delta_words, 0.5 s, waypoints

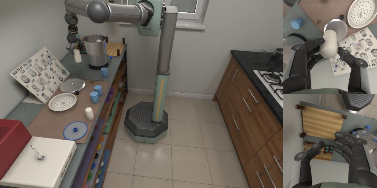R -272 501 1756, 0 100 1, 17 1 -98, 25, tips 0 -23 145, 23 21 147, 0 21 146, -23 20 146. L -447 535 1057, -15 98 13, -69 -1 -72, 40, tips 0 26 144, 23 -22 146, 0 -31 147, -23 -21 145. Base. Camera 1723, 2 66 75, 100 -3 0

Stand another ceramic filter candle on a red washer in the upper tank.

R away 1 tipaway 0 close 1t500500500i500500500m500500500r500500500 L left 8 up 18 away 204 ccw 16 tipleft 1 close 15t500482494i500506498m500520495r500504498 B500500500
